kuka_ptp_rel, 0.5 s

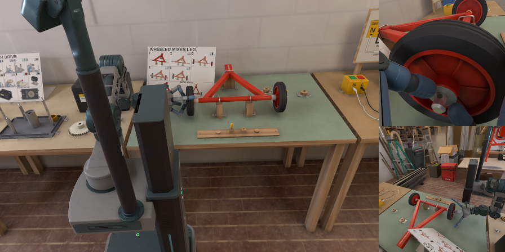R joints 87 6 55 119 76 -15 -137, -266 -519 97, -95 -24 -21, 1 63 -78, 26, tips 0 -22 128, 123 0 139, 0 23 127, -123 0 139. Torso joints 565. Base. Camera -296 752 875, 2 -80 -60, -100 2 -6

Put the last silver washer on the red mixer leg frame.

PTP_REL {A1 -0.05, A2 0.00, A3 0.00, A4 0.02, A5 0.04, A6 0.04, A7 0.04}
GRIP(36.5)
SET_thumb({thumb_x 0.0, thumb_y -12.0, thumb_z 4.1})
SET_index({index_x -2.1, index_y 0.0, index_z 2.1})
SET_middle({middle_x 0.0, middle_y 16.2, middle_z 7.9})
SET_ring({ring_x 3.8, ring_y 0.0, ring_z 3.8})
